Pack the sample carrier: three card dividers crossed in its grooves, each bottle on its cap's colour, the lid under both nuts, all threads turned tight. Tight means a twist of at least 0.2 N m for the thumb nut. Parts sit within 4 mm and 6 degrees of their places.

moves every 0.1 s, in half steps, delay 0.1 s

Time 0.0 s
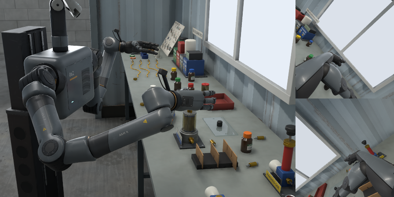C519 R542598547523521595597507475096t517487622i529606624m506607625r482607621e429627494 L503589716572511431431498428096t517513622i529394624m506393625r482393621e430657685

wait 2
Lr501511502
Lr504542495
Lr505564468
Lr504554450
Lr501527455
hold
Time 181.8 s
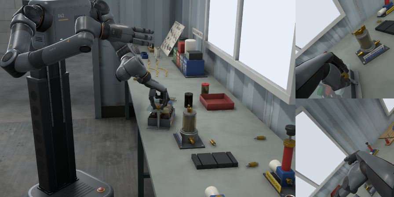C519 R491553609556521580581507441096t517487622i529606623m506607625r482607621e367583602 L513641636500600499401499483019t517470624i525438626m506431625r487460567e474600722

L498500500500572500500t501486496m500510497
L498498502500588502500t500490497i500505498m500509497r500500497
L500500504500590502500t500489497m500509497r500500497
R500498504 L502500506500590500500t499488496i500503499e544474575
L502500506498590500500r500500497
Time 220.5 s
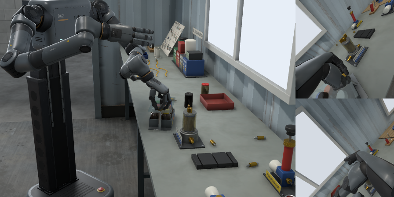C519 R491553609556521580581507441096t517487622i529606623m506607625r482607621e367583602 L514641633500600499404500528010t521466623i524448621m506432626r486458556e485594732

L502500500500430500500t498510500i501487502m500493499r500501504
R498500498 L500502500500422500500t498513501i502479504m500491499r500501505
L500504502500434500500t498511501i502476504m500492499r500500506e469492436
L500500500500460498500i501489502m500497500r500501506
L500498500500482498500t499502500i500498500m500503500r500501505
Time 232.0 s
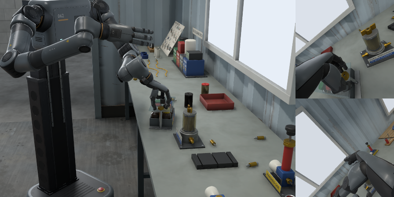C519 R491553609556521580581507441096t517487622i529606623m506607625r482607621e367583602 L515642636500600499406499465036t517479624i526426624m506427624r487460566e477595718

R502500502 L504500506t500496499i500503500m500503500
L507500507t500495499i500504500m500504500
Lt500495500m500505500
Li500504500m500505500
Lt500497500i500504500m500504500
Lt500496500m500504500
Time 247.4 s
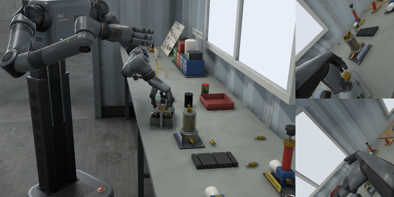C519 R491553609556521580581507441096t517487622i529606623m506607625r482607621e367583602 L517641638500600499404500528044t517483624i526423625m506423624r487459566e486595737

L500476500
L503458510500498500500
L510466545500486500500e511496533
L519484585500472500500e505504560
L523498610500466502500e496510575
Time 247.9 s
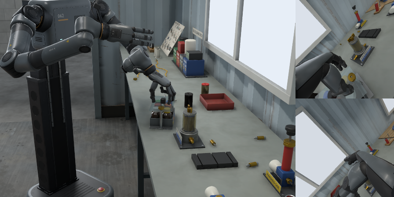C519 R491554609556521580581507441096t517487622i529606623m506607625r482607621e367583602 L517635642500600499403500524057t517490624i527416625m506416624r487459566e487594740

L524502618500464502500e490510579
L522504619500462500500e487510579
R500500500 L518506617502462500500e482506578
L514508617502464500500
L512510617502464500500
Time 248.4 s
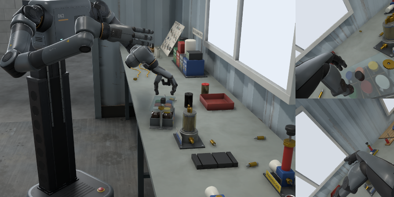C519 R491553609556521580581507441096t517487622i529606623m506607625r482607621e367583602 L523635673500600498400500491057t517490624i527416625m506416624r487459566e484597762

L510510618500462500500
L506508620500462500500
L502510620502464500500e466488575
L500510618502464500500e464484571
L498510619502462500500e457486568
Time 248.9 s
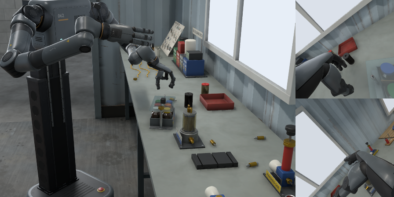C519 R491553609556521580581507441096t517487622i529606623m506607625r482607621e367583602 L525638705500600498409499458057t517490624i527416625m506416624r487459566e475596783

L496512619502462500500e451486564
L492512617502464500500e447482563
L488512617502464500500e445480559
L483512616502464500500
L482512616502464500500
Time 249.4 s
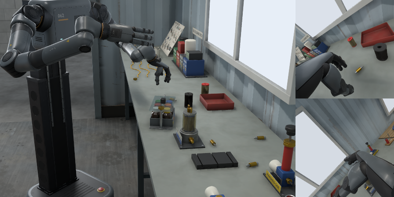C519 R491553609556521580581507441096t517487622i529606623m506607625r482607621e367583602 L523641738501600498429499429057t517490624i527416625m506416624r487459566e461591801

L479512614500464500500
L475512614500464500500
L473512615502464500500e435478534
L471514613502464500500e438478527
L467514613502464500500e435482519
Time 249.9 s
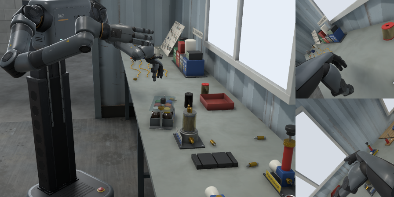C519 R491553609556521580581507441096t517487622i529606623m506607625r482607621e367583602 L517644770501600498457499410057t517490624i527416625m506416624r487459566e442586812

L463514611502464502500e435484515
L461512610502464502500e439484511
L459512610502464500500e440486507
L457514608502464500500e442488503
L455516606500464500500e448490498
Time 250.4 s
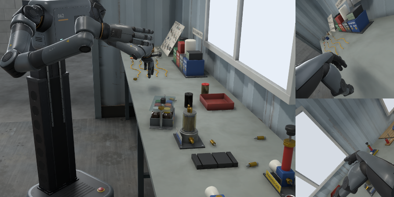C519 R491553609556521580581507441096t517487622i529606623m506607625r482607621e367583602 L506648800501600499490499400057t517490624i527416625m506416624r487459566e424581816

L451516606500464500500e454488498
L448516605502464500500e457492495
L446516603502464500500e463496493
L446516599502464500500
L453516584502470500500e474518482
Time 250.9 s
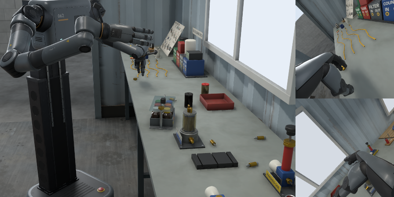C519 R491553609556521580581507441096t517487622i529606623m506607625r482607621e367583602 L493652829501600499525499403057t517490624i527416625m506416624r487459566e411579815

L461516565500476500500e482524479
L473514542500482500500
L484512525502490500500
L493508513502496502500
L496502504
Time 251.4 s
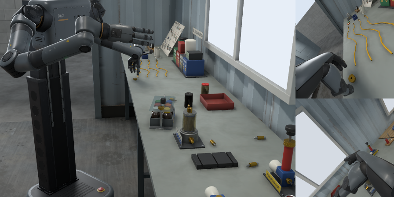C519 R491553609556521580581507441096t517487622i529606623m506607625r482607621e367583602 L483656845501600499544499410057t517490624i527416625m506416624r487459566e407582811

L500500500500500500500
hold
hold
L500510498t500496500i500502500m500503500
L500520498t500493500i500504500m500505500
L502528500
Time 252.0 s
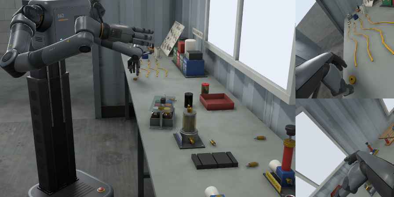C519 R491553609556521580581507441096t517487622i529606623m506607625r482607621e367583602 L483657846501600500545499411057t517490624i527417625m506416624r487459566e407583811

L502530500i500505500m500505500
L500528498t500496500i500505500m500505500
L500524498i500505500m500505500
L500518500t500496500i499506500m500505500
L500512500t500496500i499506500m500505500
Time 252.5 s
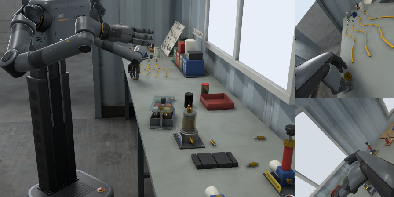C519 R491553609556521580581507441096t517487622i529606623m506607625r482607621e367583602 L483665846501600499545499411041t517482624i526424625m506424624r487459566e409586809

L500506500t500496500i499506500m500505500
L500502500t500496500i499507500m500505500
Lt500495500i499507500m500505500
Lt500495499i499507499m500505500
Lt500495499i499507499m500505500
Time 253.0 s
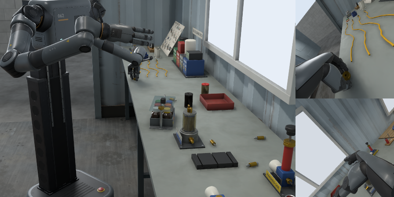C519 R491553609556521580581507441096t517487622i529606623m506607625r482607621e367583602 L483667846501600500545499411027t517477624i525433625m506432624r487459566e410587809

Lt499500500i500502500m500505500
Lm500505500
Lm500505500
Lm500505500
Lt501494499i500504499m500501499
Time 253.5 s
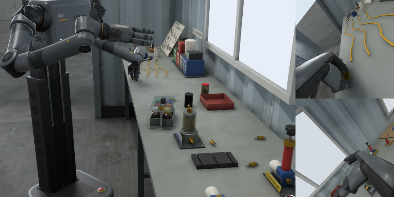C519 R491553609556521580581507441096t517487622i529606623m506607625r482607621e367583602 L483667846501600500545499411022t516476624i525436625m506439625r487459566e410587809

Lt501486497i499507498m500503498r500500498
Lt502479494i499510496m500506496r500500497
L502490498t502478494i499511496m500508496
L505470492500504500500i499512496m500509496r500500497
L518458474500510500500r500500497e497482512
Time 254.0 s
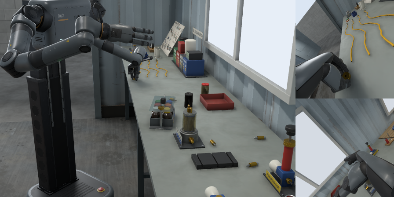C519 R491553609556521580581507441096t517487622i529606623m506607625r482607621e367583602 L483666845501600500545499411018t516473623i525437625m506440624r487459564e410586809

L540462445500520500500e509488511
L557470417500528500500t503480494r500500497e523500506
L564476402500532500500e530508504
L564480398500532500500e538510503
L560482395500532500500r500499497e542512503
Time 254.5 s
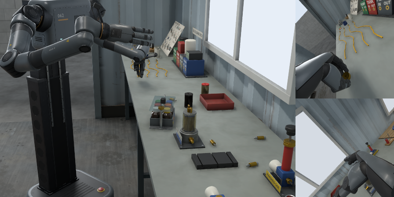C519 R491553609556521580581507441096t517487622i529606623m506607625r482607621e367583602 L495657829501600500526500403018t516473623i525437625m506440624r487459560e413585811

L555480393498534500500e546512500
L553480393498534500500e550514498
L549482392500532500500e554514494
L547484390500532500500r500499499e557516489
L543484388498532500500e559516487
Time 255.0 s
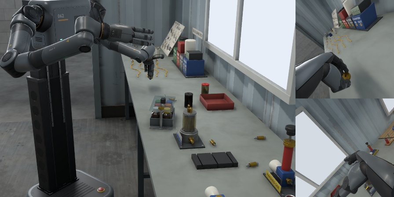C519 R491553609556521580581507441096t517487622i529606623m506607625r482607621e367583602 L510651799501600500495500400018t516473623i525437625m506440624r487458557e427589811

L539482386498534500500e561518483
L537482385500534500500e564518479
L532484383498532500500e566518472
L528484381498532500500e563518467
L522484382498534500500e561518461
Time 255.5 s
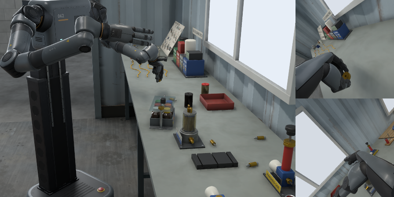C519 R491553609556521580581507441096t517487622i529606623m506607625r482607621e367583602 L521647768501600500464500407018t516473623i525437625m506440624r486457556e444594805

L518484382498534500500e561516457
L514484382500532500500e560516451
L512484381498532500500e558516445
L508484379498534500500e553514441
L504484379498534500500e551512438
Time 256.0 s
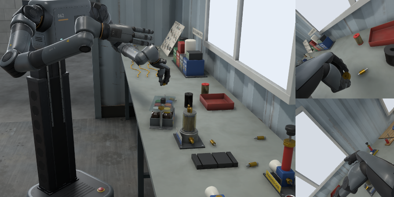C519 R491553609556521580581507441096t517487622i529606623m506607625r482607621e367583602 L526643735500600500437500422018t516473623i525437625m506440624r486457556e462598792

L500486380498532500500e547512434
L496486380498532500500e542510430
L492484378498534500500t504480494m500508497e540506428
L489486387498532500500
L490490406498526500500
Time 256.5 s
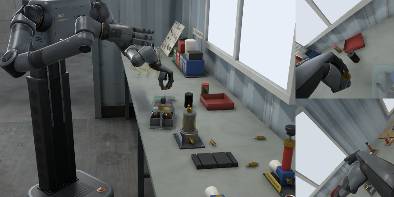C519 R491553609556521580581507441096t517487622i529606623m506607625r482607621e367583602 L526639701500600499416500446018t516473623i525437625m506440624r486457556e475601774

L492492432498520500500
L493494460500512500500
L496496480500508500500
L497498490498504500500
L500498494
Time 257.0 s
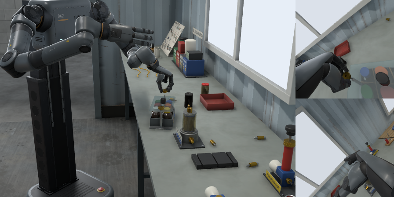C519 R491553609556521580581507441096t517487622i529606623m506607625r482607621e367583602 L524637685500600500408500461018t517473623i525437625m506440624r486457556e479601763

hold
L500500496
hold
hold
hold
